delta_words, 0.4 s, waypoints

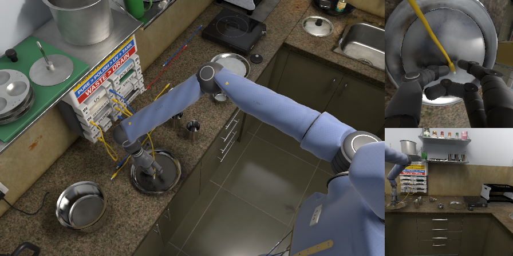R -194 1475 718, 27 96 -8, 81 -27 -51, 0, tips 0 -10 169, 15 29 178, -15 -25 119. Base. Camera 1502, 0 83 55, 100 0 0

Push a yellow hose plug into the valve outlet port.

R right 1 down 5 away 1 tipaway 0t500500500i500500500m500500500 B500500500
